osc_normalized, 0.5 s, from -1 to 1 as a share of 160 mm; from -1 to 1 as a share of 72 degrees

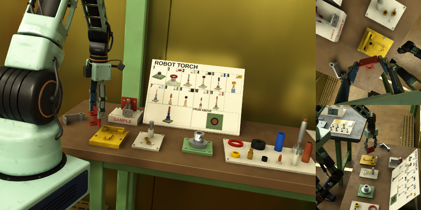R 491 160 110, 2 3 -100, -55 -83 -3, 71. Camera -369 -448 472, 88 37 -30, 41 -91 9

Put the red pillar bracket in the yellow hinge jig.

[0.220, -0.230, 0.006, 0.010, -0.006, 0.570, 0.11]
